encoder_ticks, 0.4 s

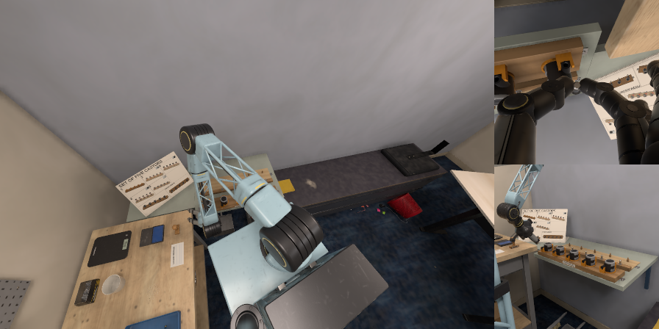R joints -12 83 21 129 21 -78 -78, 504 229 976, 68 7 -73, 21 93 29, 4, tips 0 -15 176, 30 96 176, 0 13 178, -30 95 177. Torso joints 904. Base. Camera 6 170 2048, 54 -28 -79, -47 -89 0
1915,2988,2286,3515,2289,1159,1159,4,0,-15,176,30,96,176,0,13,178,-30,95,177,904,0,0,2048

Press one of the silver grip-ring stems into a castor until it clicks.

1876,3035,2278,3496,2302,1077,1171,0,0,1,168,30,95,176,0,-13,165,-30,95,176,904,0,0,2048
